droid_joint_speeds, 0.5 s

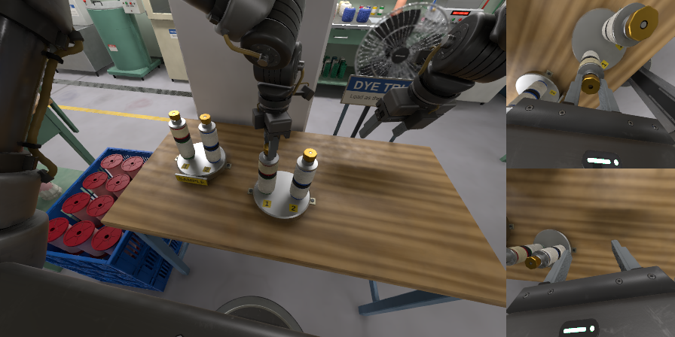R joints 138 31 -125 113 -57 16 -24, 546 -219 273, 33 9 -94, 26 -97 0, 74. L joints 134 -1 -129 99 -45 38 -57, 500 39 218, 0 0 -100, -92 -39 0, 30. Torso joints 666. Base. Head 11 49. Camera 127 13 559, 65 12 -75, 19 -98 0

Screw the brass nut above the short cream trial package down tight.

[0.00, 0.00, 0.00, 0.00, 0.00, 0.00, 0.00, 0.33, 0.00, 0.00, -0.01, -0.01, 0.01, 0.01, -2.03, 1.00, -0.001, 0.000, 0.000, 0.000, 0.00, 0.00]
